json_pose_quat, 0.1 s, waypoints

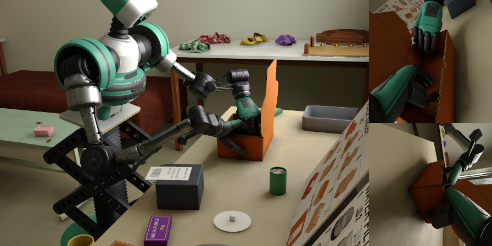R 572 -93 771, 59 20 -78, -15 98 13, 3, tips 15 38 123, 20 56 124, 4 57 124, -12 57 121, -28 59 109. L 538 49 758, 0 -1 -100, -61 79 0, 22, tips 15 -29 124, 21 -65 125, 4 -66 125, -13 -66 121, -28 -68 109. Base. Camera 911 -1264 1311, -39 85 -34, 92 40 -6
{"right": {"position": [0.572, -0.093, 0.771], "rotation": [0.318, -0.050, 0.943, 0.088], "gripper": 0.003, "thumb": [0.015, 0.038, 0.123], "index": [0.020, 0.056, 0.124], "middle": [0.004, 0.057, 0.124], "ring": [-0.012, 0.057, 0.121], "little": [-0.028, 0.059, 0.109]}, "left": {"position": [0.538, 0.049, 0.758], "rotation": [0.003, 0.324, -0.946, 0.003], "gripper": 0.022, "thumb": [0.015, -0.029, 0.124], "index": [0.021, -0.065, 0.125], "middle": [0.004, -0.066, 0.125], "ring": [-0.013, -0.066, 0.121], "little": [-0.028, -0.068, 0.109]}, "base": [0.000, 0.000, 0.000]}

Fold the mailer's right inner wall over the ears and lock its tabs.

{"right": {"position": [0.574, -0.092, 0.758], "rotation": [0.321, -0.055, 0.940, 0.099], "gripper": 0.000, "thumb": [0.019, 0.069, 0.106], "index": [0.020, 0.041, 0.117], "middle": [0.004, 0.051, 0.121], "ring": [-0.012, 0.053, 0.120], "little": [-0.027, 0.057, 0.109]}, "left": {"position": [0.539, 0.049, 0.750], "rotation": [0.005, 0.324, -0.946, 0.003], "gripper": 0.024, "thumb": [0.015, -0.026, 0.125], "index": [0.021, -0.066, 0.125]}, "base": [0.000, 0.000, -0.001]}
